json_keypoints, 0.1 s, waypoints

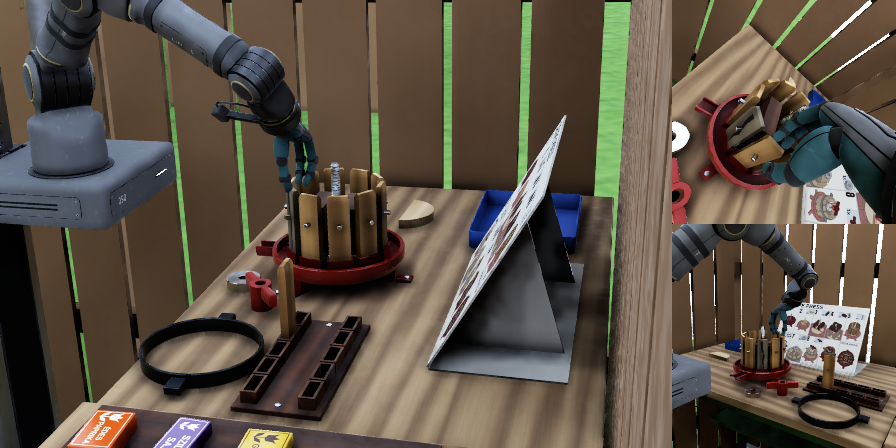R 505 -79 200, 0 -2 -100, 26 96 -3, 27, tips 13 20 104, 20 60 105, 6 60 105. Base. Camera 983 -1474 670, -27 90 -35, 96 27 -4
{"arm": {"points": [505.9, -76.1, 320.0, 499.2, -101.9, 200.7, 511.7, -56.2, 199.5], "thumb": [12.9, 19.6, 104.1], "index": [20.2, 59.5, 105.4], "middle": [5.6, 59.8, 104.9]}, "base": [0.0, 0.0, 0.000]}

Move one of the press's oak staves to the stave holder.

{"arm": {"points": [519.5, -50.7, 299.0, 513.4, -76.4, 179.6, 525.6, -30.9, 178.5], "thumb": [13.0, 19.4, 104.1], "index": [20.3, 59.5, 105.4], "middle": [5.5, 59.1, 105.0]}, "base": [-0.1, 0.1, 0.000]}
